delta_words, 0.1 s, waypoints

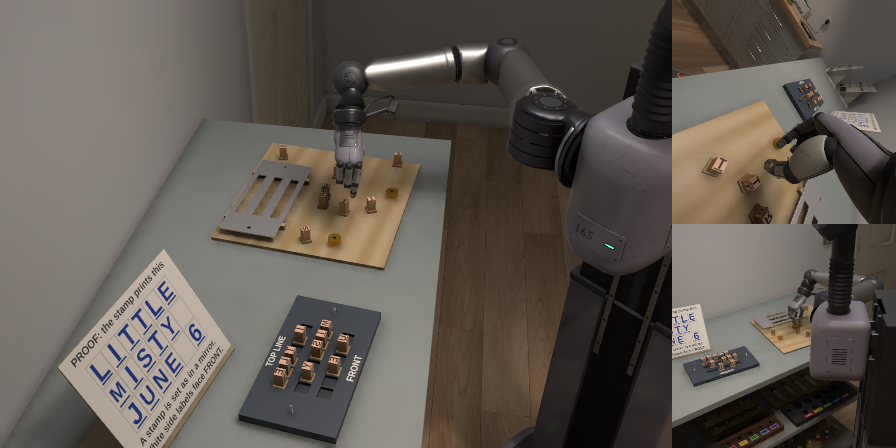R 33 845 1228, -1 100 0, -5 -1 -100, 11, tips 13 23 104, 13 56 106, 6 37 62, -8 34 55. Base. Camera 935, 0 61 80, 100 0 0

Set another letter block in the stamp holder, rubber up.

R right 38 down 27 away 35 ccw 17 tipright 1 open 1t500500500i500499500m500500499r500500500 B501500500
